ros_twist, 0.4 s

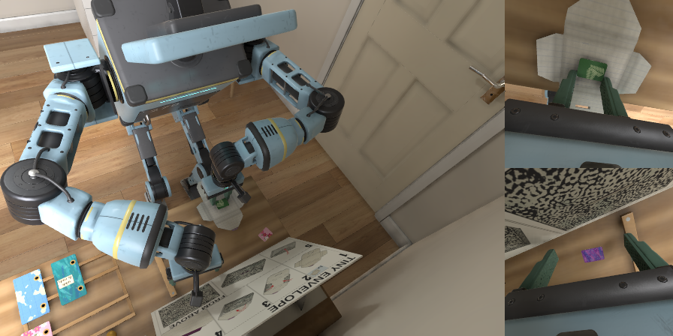R 601 -171 34, 1 0 -100, -18 -98 0, 102. L 427 -9 14, 0 -1 -100, -1 -100 1, 38. Base. Camera 773 -260 839, -40 40 -83, 50 85 17

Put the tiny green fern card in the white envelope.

right_twist: {linear: {x: 0.000, y: 0.000, z: -0.001}, angular: {x: 0.00, y: 0.00, z: 0.00}}
right_gripper: {position: 0.061}
left_twist: {linear: {x: 0.000, y: 0.000, z: 0.000}, angular: {x: 0.00, y: 0.00, z: 0.02}}
left_gripper: {position: 0.050}
cmd_vel: {linear: {x: 0.000, y: 0.000}, angular: {z: 0.000}}
